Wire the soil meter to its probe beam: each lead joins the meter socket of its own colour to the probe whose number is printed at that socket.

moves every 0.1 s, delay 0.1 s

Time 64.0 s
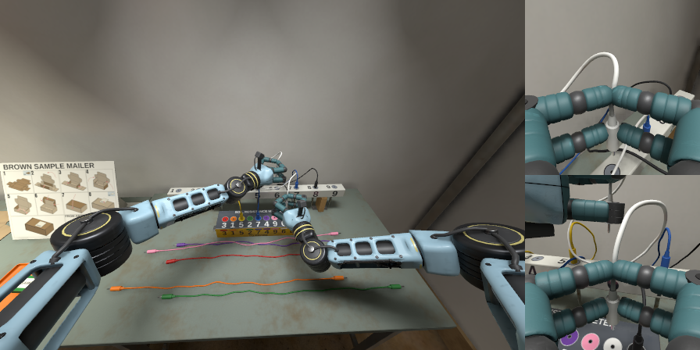C536 R521609370479498598598499521000t519495608i519506608m481511607r481489607e597573297 L517591395564504577577502436000t519506607i519493607m481489607r481511607e428574299

R499527514500518500500 L505527505504486498500
R500514511499513500500 L504514504502490499500
hold
hold
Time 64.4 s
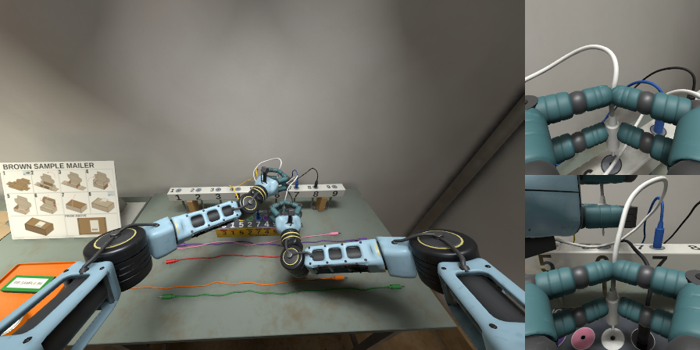C536 R521616373495498600600499505000t519495608i519506608m481511607r481489607e587579299 L518598397554500584584503446000t519506607i519493607m481489607r481511607e435579299

hold
hold
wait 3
R500498499 L500498498
hold
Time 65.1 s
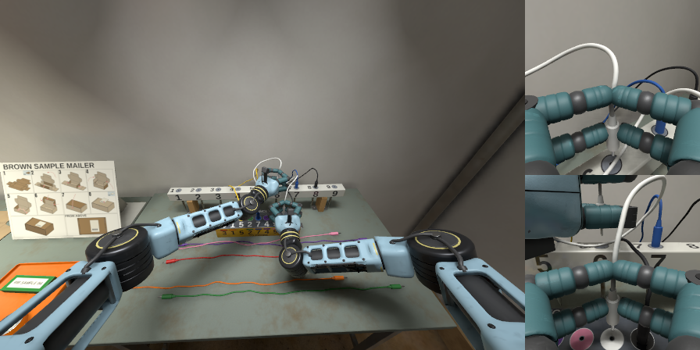C536 R521616374495498600600499505000t519495608i519506608m481511607r481489607e587579299 L519598397553500585584502447000t519506607i519493607m481489607r481511607e435579299

hold
hold
L499503495502500499500
L500507491503500499500
L499509493
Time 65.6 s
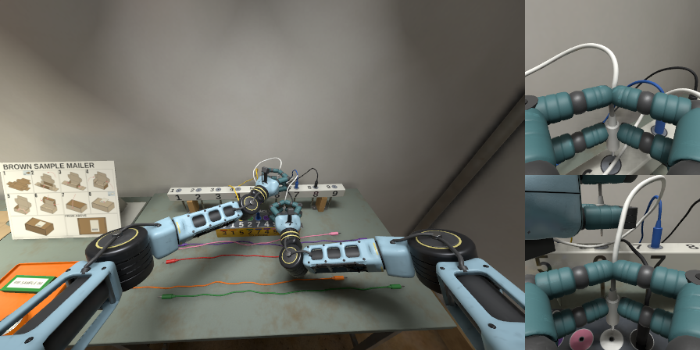C536 R521616374495498600600499505000t519495608i519506608m481511607r481489607e587579299 L519599396553499585584503447000t519506607i519493607m481489607r481511607e435581298

L499507498502500500500
L497504505
L497501508
L495499511
